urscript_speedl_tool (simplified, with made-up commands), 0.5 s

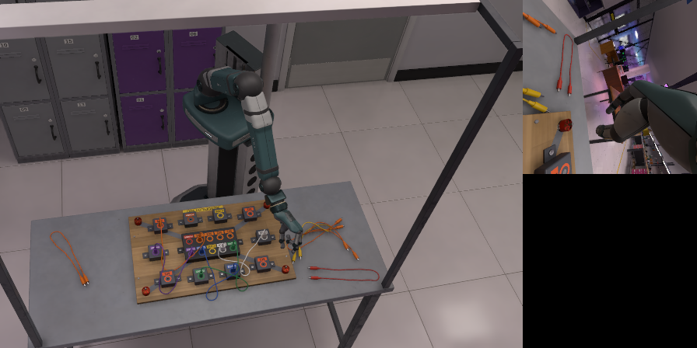R 265 1707 1073, -9 85 -53, 79 -26 -55, 16, tips 15 25 124, 15 69 125, 6 43 74. Base. Camera 1846, 8 77 63, 100 -10 0

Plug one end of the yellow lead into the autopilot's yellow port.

speedl(in_tool([0.120, 0.010, -0.012, -0.17, -0.33, -0.58]), a=5)
rq_move(214)
set_thumb([0.000, 0.000, 0.000])
set_index([0.000, 0.000, 0.000])
set_middle([0.000, 0.000, 0.000])
set_base([0.000, 0.000, 0.000])
